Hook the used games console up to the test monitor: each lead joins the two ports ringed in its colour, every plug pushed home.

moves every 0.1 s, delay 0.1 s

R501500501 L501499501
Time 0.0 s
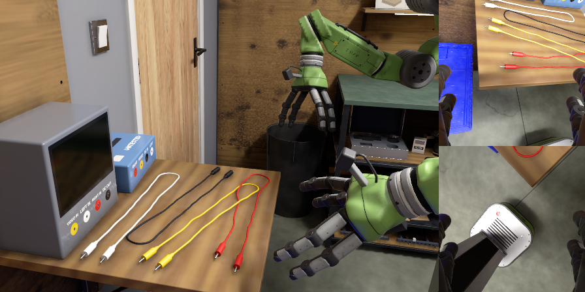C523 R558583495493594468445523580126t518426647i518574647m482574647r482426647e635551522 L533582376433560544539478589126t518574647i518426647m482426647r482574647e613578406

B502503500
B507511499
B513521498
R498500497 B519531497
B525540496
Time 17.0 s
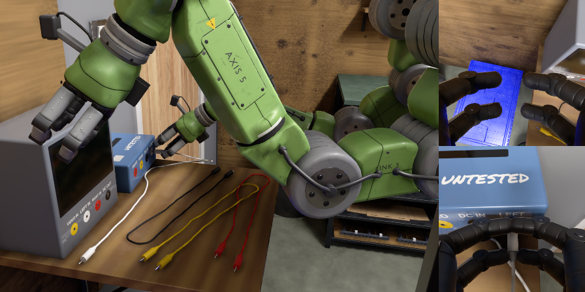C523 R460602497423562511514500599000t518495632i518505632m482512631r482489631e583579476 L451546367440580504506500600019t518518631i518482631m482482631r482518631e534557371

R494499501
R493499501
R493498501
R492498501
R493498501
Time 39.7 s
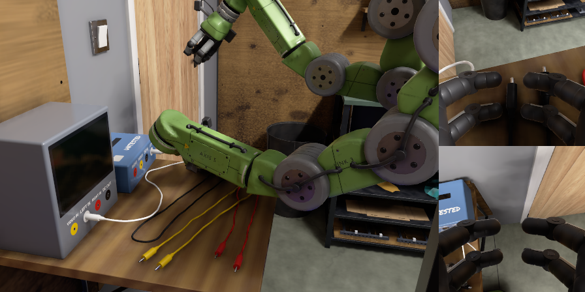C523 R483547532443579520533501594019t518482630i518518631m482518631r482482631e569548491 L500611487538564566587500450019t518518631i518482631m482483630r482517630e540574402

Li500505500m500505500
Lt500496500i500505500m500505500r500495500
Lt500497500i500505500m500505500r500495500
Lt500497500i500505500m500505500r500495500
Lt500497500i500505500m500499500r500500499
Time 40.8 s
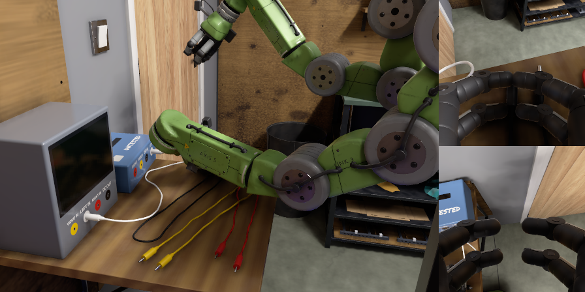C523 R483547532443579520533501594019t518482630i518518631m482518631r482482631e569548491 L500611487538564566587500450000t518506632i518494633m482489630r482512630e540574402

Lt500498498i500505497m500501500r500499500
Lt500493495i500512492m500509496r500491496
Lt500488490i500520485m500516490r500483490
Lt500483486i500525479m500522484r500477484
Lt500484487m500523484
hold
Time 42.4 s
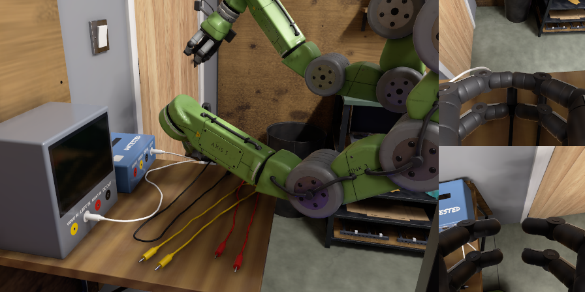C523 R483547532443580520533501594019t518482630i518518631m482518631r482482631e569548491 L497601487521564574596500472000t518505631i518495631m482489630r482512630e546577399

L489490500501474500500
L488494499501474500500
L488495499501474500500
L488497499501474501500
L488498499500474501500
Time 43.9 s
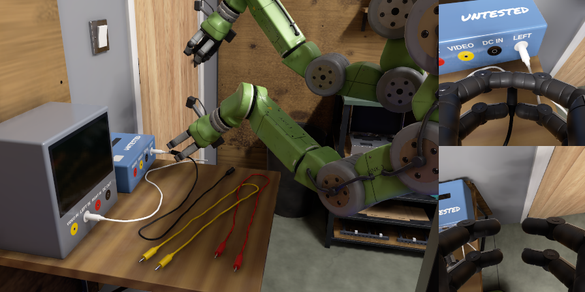C523 R483547532443579520533501594019t518482630i518518631m482518631r482482631e569548491 L472598486427562529536499593000t518505631i518495631m482489630r482512631e560578405

L483507499500487501500
L487506499500492500500
L493503499500496500500
hold
L500499499
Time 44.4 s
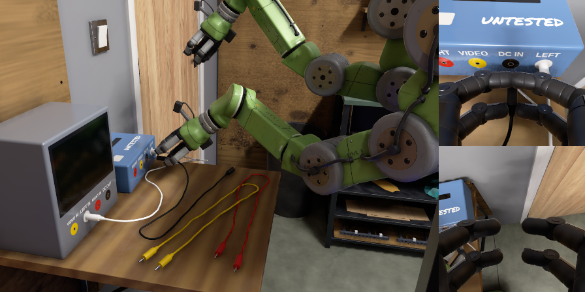C523 R483547532443580520533501594019t518482630i518518631m482518631r482482631e569548491 L463602486422561512515500599000t518505631i518495631m482489630r482512631e555574414

hold
hold
L497499499500499500500
L494499498
L492499499500499500500
L492500499
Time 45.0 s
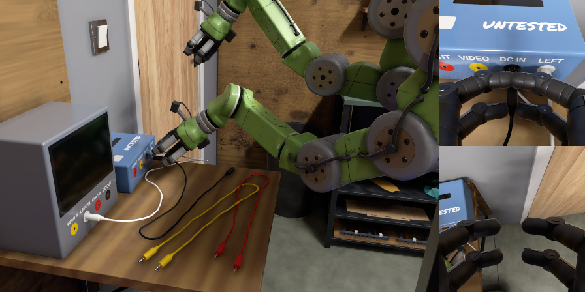C523 R483547532443580520533501594019t518482630i518518631m482518631r482482631e569548491 L461602486422561511513500599000t518505631i518495631m482489630r482512631e553574415

L493499500
L496499500
L498498499
L497497499500500500500
hold
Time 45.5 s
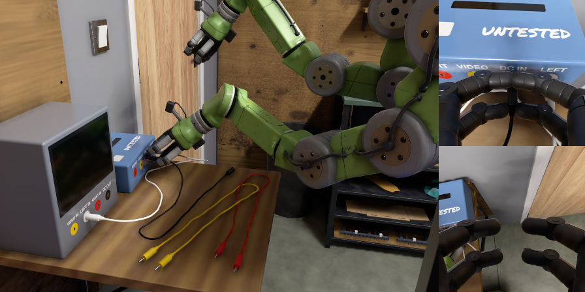C523 R483547532443579520533501594019t518482630i518518631m482518631r482482631e569548491 L458602486422561510513500599000t518505631i518495631m482489630r482512631e551572416

hold
hold
L498498499
L496498499
L494498500
L492498500
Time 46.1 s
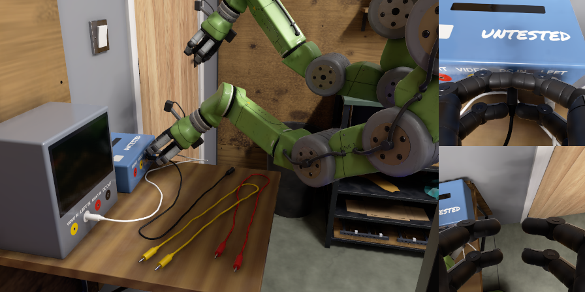C523 R483547532443579520533501594019t518482630i518518631m482518631r482482631e569548491 L458602486422562510513500599000t518505631i518495631m482489630r482512631e551572417

L491498499
L491499499
L492499499
hold
hold
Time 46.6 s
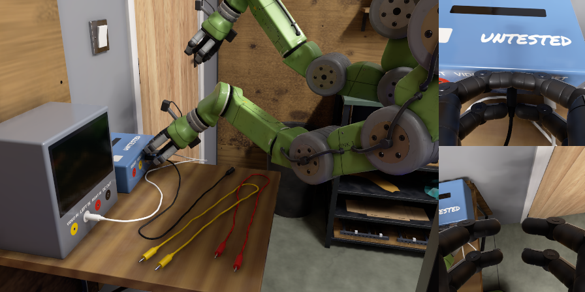C523 R484547532442579520533501594019t518482630i518518631m482518631r482482631e569548491 L456602486422562510513500599000t518505631i518495631m482489630r482512630e549571417

hold
Lr500478485
hold
hold
hold
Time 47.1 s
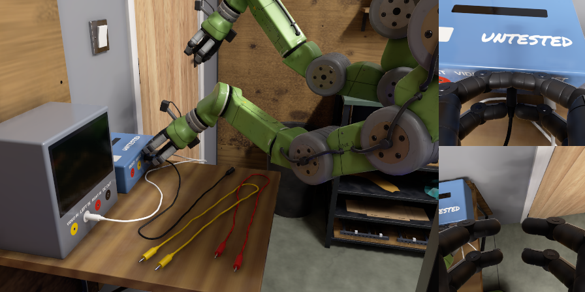C523 R483547532443579520533501594019t518482630i518518631m482518631r482482631e569548491 L456602486422562510513500599000t518505631i518495631m482488630r482511630e549571417

Lr500478485
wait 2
L499499501
L503499500500500500500t500490492i500518487m500518489r500483490
L503498500t500502497i500502495m500506496r500495496
L504497500t500511500i500489499m500496500r500505500
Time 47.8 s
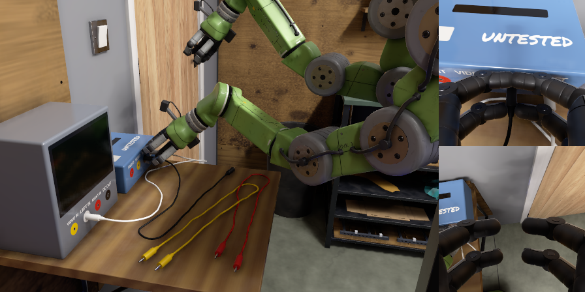C523 R483547532443580520533501594019t518482630i518518631m482518631r482482631e569548491 L455602486422562510513501599000t518505631i518495631m482488631r482511630e549571417

L507489499500500499500t500512501i500487500m500494500r500507500
L512481498500500498500m500493500r500508501
L521476493499499494500t500504500m500496500r500504501
R501499497 L527473486499499491500
R500502490500498500500 L523472469499499491500
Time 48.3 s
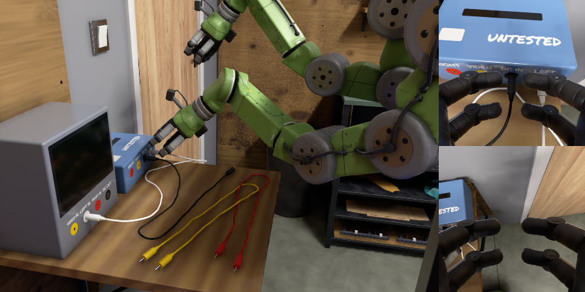C523 R483547532443579520533501594019t518482630i518518631m482518631r482482631e569548491 L463593484426567510513500599019t518518631i518483631m482482630r482518631e551570417

R499505481500495500500 L515472450499499492500
R497509470501492500500 L508472440499499493500
R496512461501490500500 L503474438499498494500
R496516452500488500500 L500475438499498496500
R496519446499486499500 L498475438499498497500
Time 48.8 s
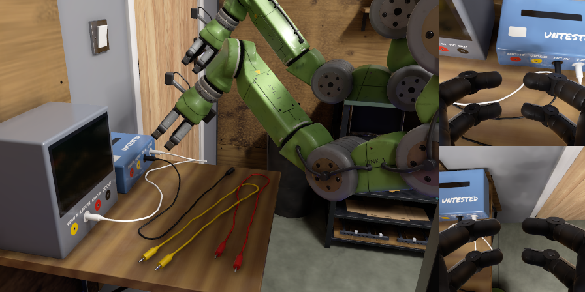C523 R481552517440579513521500598019t518482630i518518631m482518631r482482631e572552486 L469579456434575508512499599019t518518630i518483631m482482630r482518631e555571404

R496520444499485500500 L495476438498498497500
R495520443500484500500 L493476438499498497500
R495520443500484500500 L491477437499498497500
R496520443499484500500 L490477437499498498500
R496520443499484501500 L489478438499498498500
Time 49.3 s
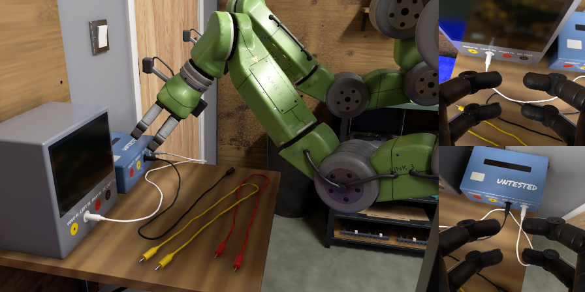C523 R478563486440580496492499600019t518482630i518518631m482518631r482482631e577558478 L465566423438578506510500600019t518518630i518483631m482482630r482518631e555569392

R496520443499484501500 L488477439
R496520444499485501500 L487478439499498499500
R496520444499485502500 L487478440
R496519444498484503500 L486478440500498499500
R497519444498484503500 L486479442
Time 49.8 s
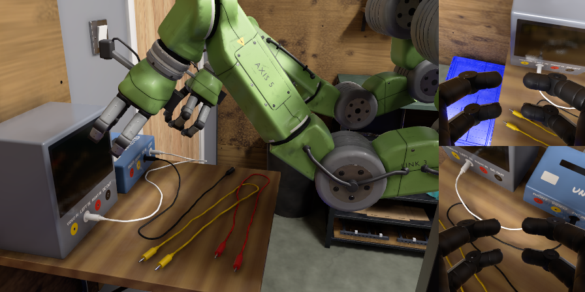C523 R475575455442578478464499593019t518482630i518518631m482518631r482482631e579563473 L457555390440580505508500600019t518518630i518483631m482482630r482518631e549561382

R497520444498484503500 L488482450
R497520444497484504500 L491485461499499500500
R497521445496484504500 L494490474
R496524446496483504500 L496493484
R496527449496482505500 L499495492500499501500
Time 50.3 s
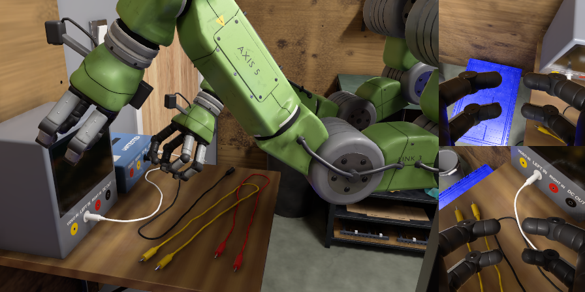C523 R473586423447574458438500578019t518482630i518518631m482518631r482482631e577568468 L451547368441580504506500600019t518518630i518483631m482482630r482518631e541553372

R497530453495482505500
R497530463494484504500 L501499501
R497527476495487504500
R498522487496490503500
R499516494497493502500
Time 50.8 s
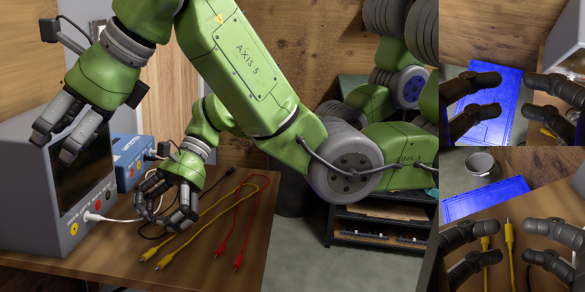C523 R471603401458566438417500556019t518482630i518518631m482518631r482482631e570573464 L450547366440580504506500600019t518518630i518483631m482482630r482518631e541552372

R500507499
R501501501499499501500
R501499501
hold
hold
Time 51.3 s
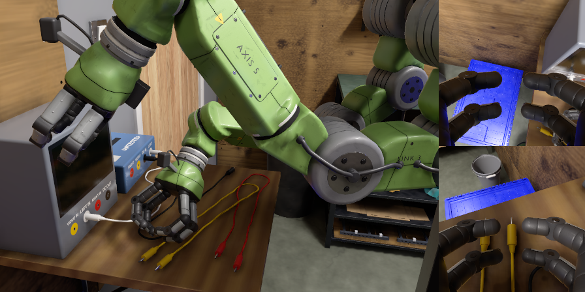C523 R471605400459565435415500553019t518482630i518518631m482518631r482482631e570573464 L451547366440580504506500600019t518518630i518483631m482482630r482518631e541552372

hold
R501499502 L502499501
L502498502
R501499502
hold
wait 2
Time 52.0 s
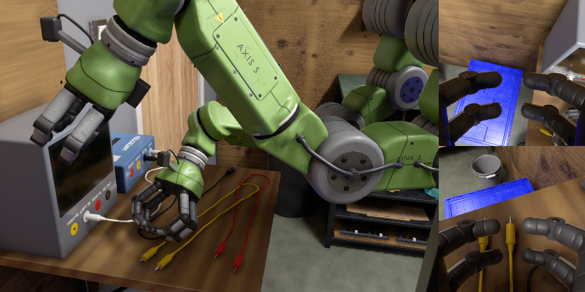C523 R471605401459565435415500553019t518482630i518518631m482518631r482482631e570573465 L451546367440580503506500600019t518518630i518483631m482482630r482518631e541552372

R503505501499500500500
R504510502
R502511500
R499509497500501500500
R497506494
R496502493
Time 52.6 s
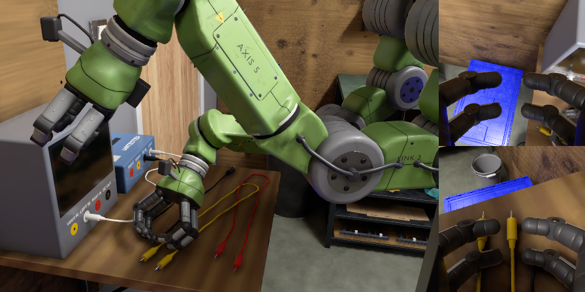C523 R471610401459564435416500553019t518482630i518518631m482518631r482482631e570575465 L451546367440580503506500600019t518518630i518483631m482482630r482518631e541552372

R496502493
R497501494
R499501497
hold
Rm500501500
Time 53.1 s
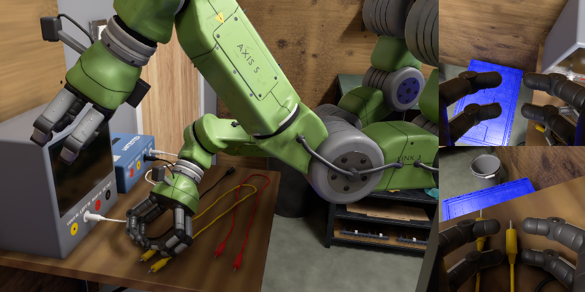C523 R469611397459564435416500554019t518482630i518518631m482517631r482483631e568574463 L451546367440580503506500600019t518518630i518483631m482482630r482518631e541552372

hold
Rt500503501i500497500m500497500r500503500
Rt500505500i500495500m500495500r500505500
Rt500505500
Rt500504500i500495500m500495500r500505500
